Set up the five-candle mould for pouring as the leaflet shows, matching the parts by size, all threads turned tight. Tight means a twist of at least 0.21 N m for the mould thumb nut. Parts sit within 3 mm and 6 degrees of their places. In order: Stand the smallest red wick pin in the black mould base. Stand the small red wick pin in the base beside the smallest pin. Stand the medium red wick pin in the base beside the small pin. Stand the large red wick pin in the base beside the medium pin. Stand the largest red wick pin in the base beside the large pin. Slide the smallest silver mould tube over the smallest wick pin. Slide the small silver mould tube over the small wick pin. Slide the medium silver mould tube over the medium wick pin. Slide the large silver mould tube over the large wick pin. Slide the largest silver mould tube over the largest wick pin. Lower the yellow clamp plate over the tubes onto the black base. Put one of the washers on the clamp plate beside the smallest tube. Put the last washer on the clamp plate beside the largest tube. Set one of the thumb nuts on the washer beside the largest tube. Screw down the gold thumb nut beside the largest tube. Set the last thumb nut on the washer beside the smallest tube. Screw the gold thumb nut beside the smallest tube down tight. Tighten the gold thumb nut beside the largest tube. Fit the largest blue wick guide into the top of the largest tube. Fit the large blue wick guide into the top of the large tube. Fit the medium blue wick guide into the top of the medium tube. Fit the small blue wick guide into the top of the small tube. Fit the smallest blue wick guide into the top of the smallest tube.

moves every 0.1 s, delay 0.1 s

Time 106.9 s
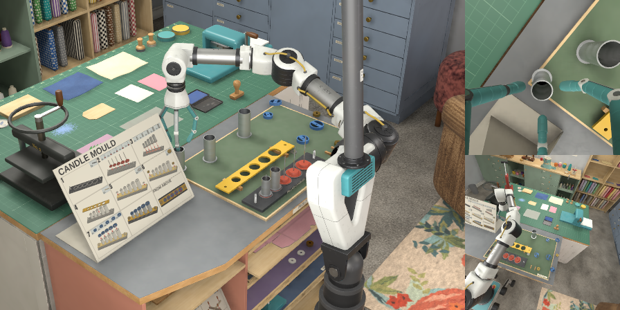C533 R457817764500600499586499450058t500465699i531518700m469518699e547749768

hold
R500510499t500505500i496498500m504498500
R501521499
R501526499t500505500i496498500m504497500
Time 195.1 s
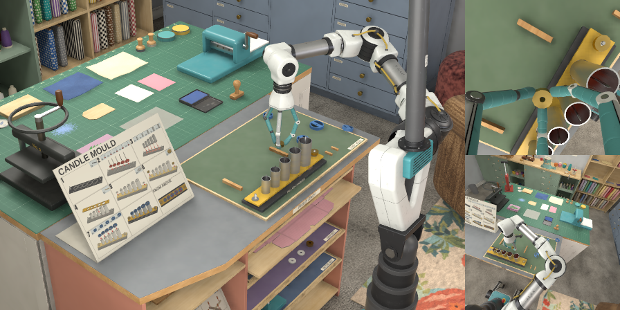C533 R542816760500600500575500434024t500482699i516509699m484509699e618745805

R475487438500502501500i486494495m515492494
R475487438500503501500e459486465
R475488439
R475491438500502500500
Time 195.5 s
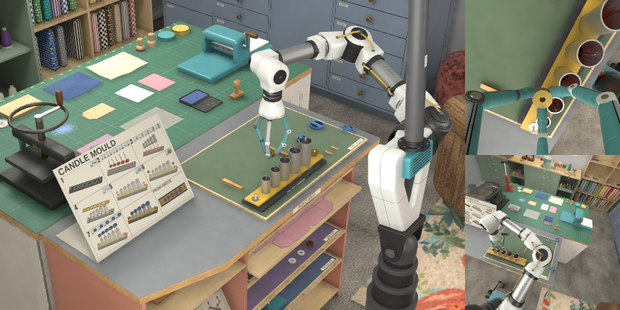C533 R533812739500600500573500432024t500482699i516510699m484509699e602741794

R475500440500502500500
R479519448500502500500
R484536460499502501500
R491545476499502501500
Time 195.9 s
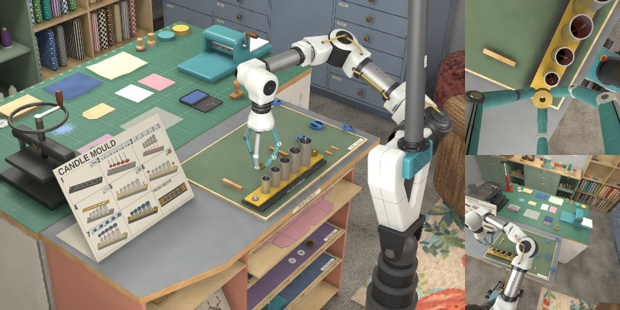C533 R524812719501600501571500430024t500482699i516510699m484509699e587739780

R496541488i485493495m517492494
R499527496t500511497i483492494m519491493
R501512498t500509498i485493495m517492494
Rt500508498i486493495m516492494
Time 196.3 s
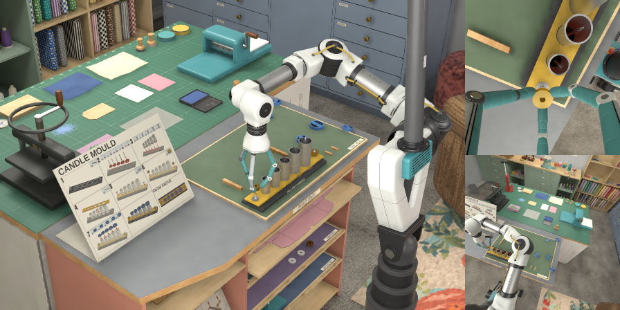C533 R521826713500600500570500429024t500482699i516510699m485509699e582745777

hold
Ri486494495
R500500499
R500502499
R500505499
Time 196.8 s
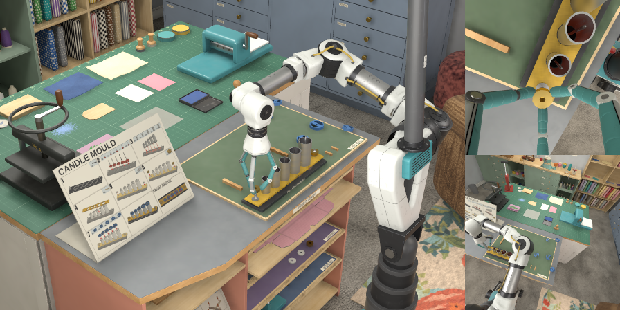C533 R521827713500600500570500429024t500482699i516510699m485509699e582746778

R500506499
R500507498
R500508498
R501509498
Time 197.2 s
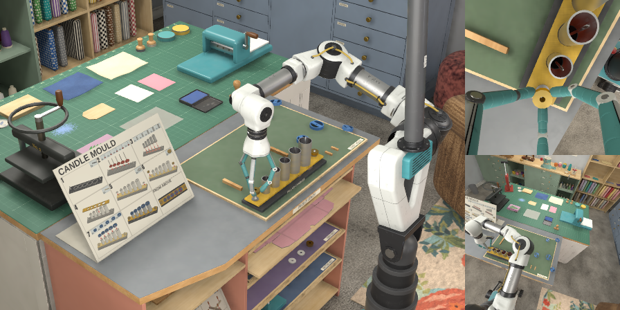C533 R521829713500600500570500429024t500482699i516510699m485509699e582747778

R500508499
R500507499
hold
hold
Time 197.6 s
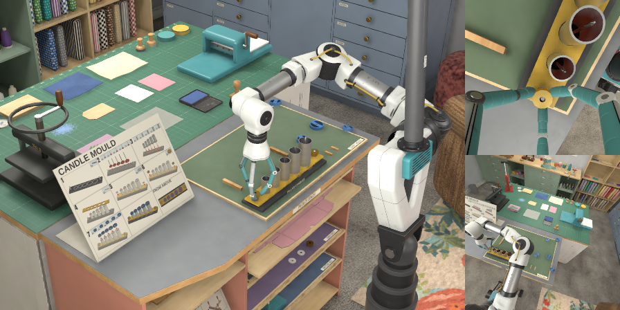C533 R521833713500600499570500429024t500482699i516510699m485509699e581748778

Rt500509498i485493495m517491494
Rt500508497i486493495m516492494
Rt500509498i485493495m517491494
Rt500510497i482492494m519490493
Rt500512496i480490493m521489491
R500500499501506500500t500513496i479490492m522488491
R500500499501526500500
R500500498501547500500t500510497i481491493m519489492e501488495
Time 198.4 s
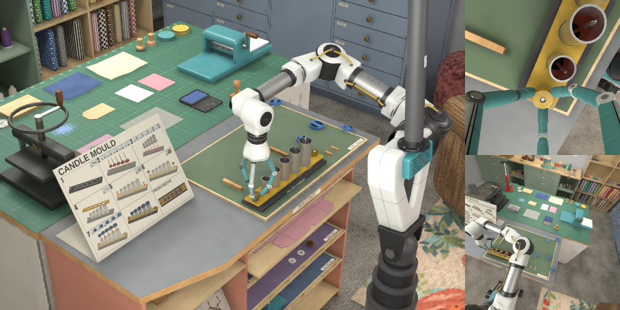C533 R521833713500600500569500428023t500483698i516510699m485510699e581749778

R500500499500562500500t500512496i479491492m521488491
R500500499500562500500m521487491
R500500499500543500500
R500500499500522500500i478491492
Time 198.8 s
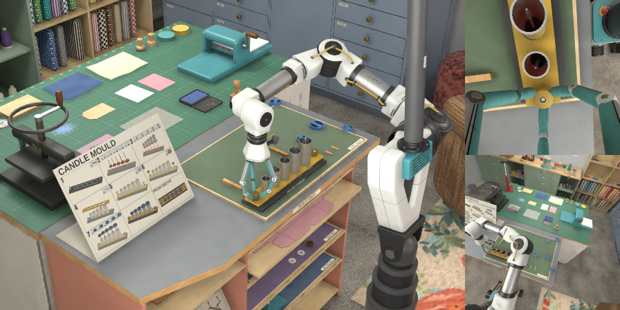C533 R521833713500600500514500401023t500483698i516509699m485510699e582744776

hold
R500500499
hold
hold
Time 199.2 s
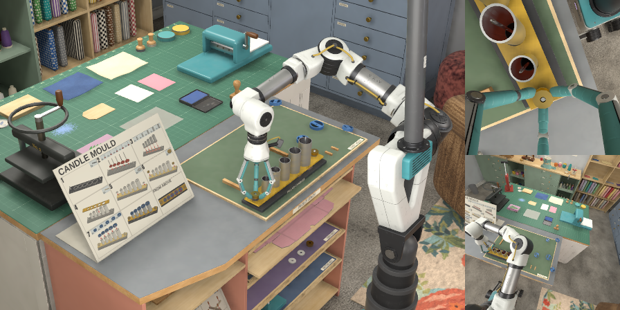C533 R522833713500600500494500400024t500483699i516510699m485510699e582743776

Rt500508498i485495496m513491495
Rt500502499i497499499m503498499
Rt500499500i501500500m499500500
Rt500499500i501500500m499501500
Rt500498500i501501500m499501500
R500500498500499500500t500497500i501501500m498501500
R500499498500496500500t500493500i506504500m494503500
R500499498500494500500t500491501i508504500m492504500
R500499499500494500500i506503500m493503500
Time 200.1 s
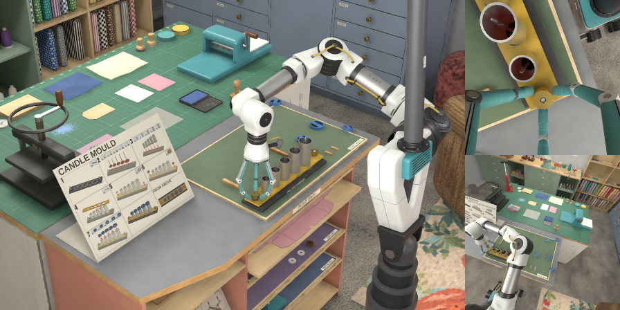C533 R521833713500600500496500400034t500477699i520512699m481512699e582743776

R499499499
R490498499t500499500
R480497499t500499500
R476498499
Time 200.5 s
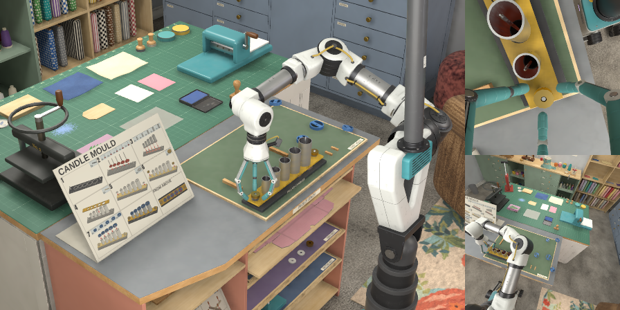C533 R521833713500600500501500400047t500471699i526515699m474515699e582744776

R478499501
R482499506i496498500
R485499511i493496499
R491500515i491492499
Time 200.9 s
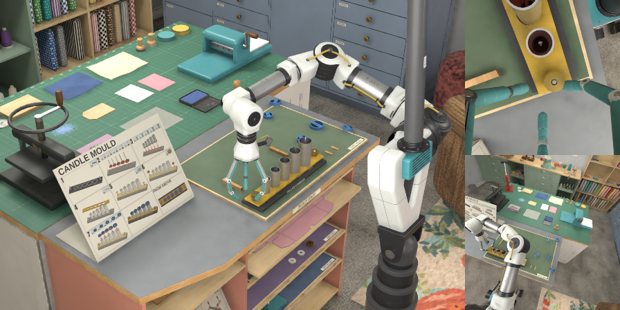C533 R513833713500600499501499400054t500470699i532521700m474515699e578746772

R497500516i492489498
R505499515i495489498
R511499513i499490499
R516499507i505493500
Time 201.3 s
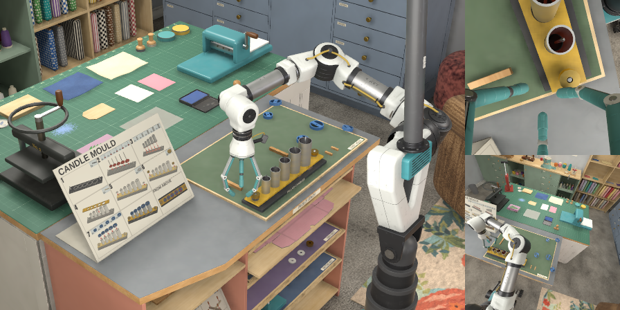C533 R511833718500600499501499400044t500470699i518517698m474515699e579746774

R518500500i506497501
R517500493i508500502
R515499488i507503502
R509499484i506506502
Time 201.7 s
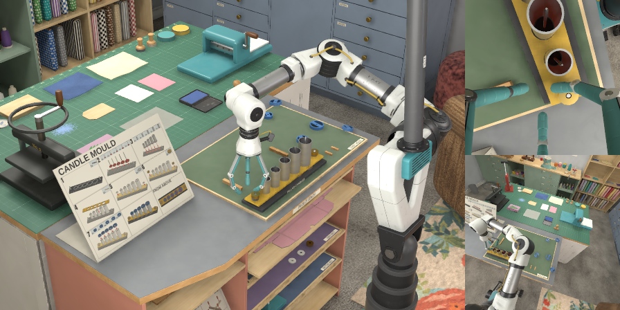C533 R516833720500600500501500400044t500470699i523507698m474515699e582745778

R503499483i503506501
R495499484i501506500
R489499486i498506500
R485500492i496505500
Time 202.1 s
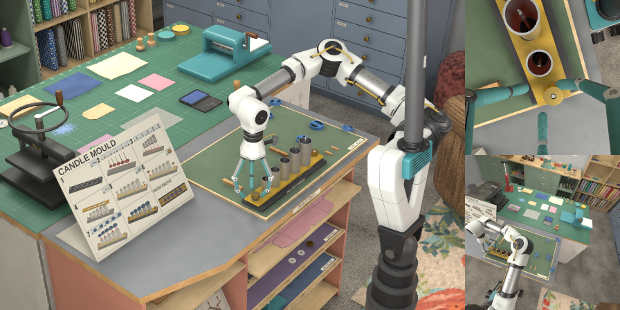C533 R518833715500600500501500400051t500470699i532513700m474515699e581744776

R483500498i494502499
R484500505i493499499
R487499510i494496499
R492500514i494494499
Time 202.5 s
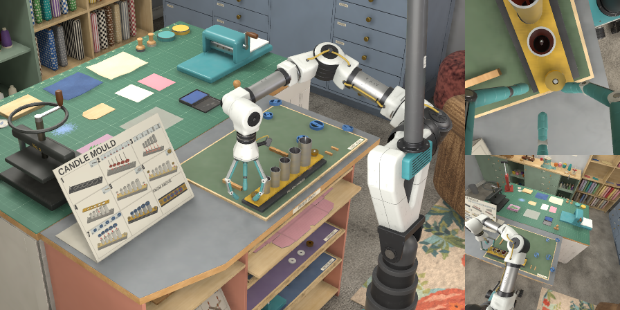C533 R513833713500600500501500400052t500470699i529522700m474515699e578746772

R498500516i497493499
R505500515i499493500
R511500512i502493500
R516499506i506495501
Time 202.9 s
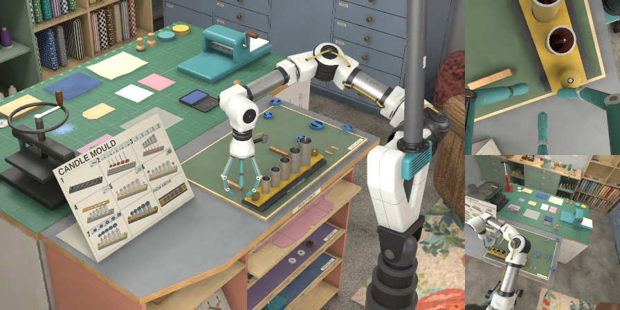C533 R511833718500600499501499400045t500470699i518519698m474515699e579747774

R519500500i510496501
R519500494i513498502
R517500488i516501503
R511499483i513507503
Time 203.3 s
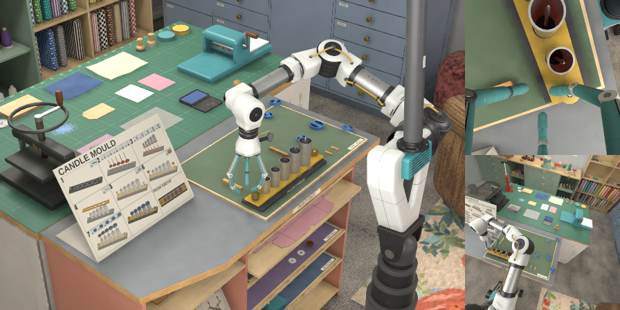C533 R516833720500600500501500400042t500470699i520507697m474515699e582745778

R504499482i506505501
Ri500504500
R500499493i495502499
Ri494501499
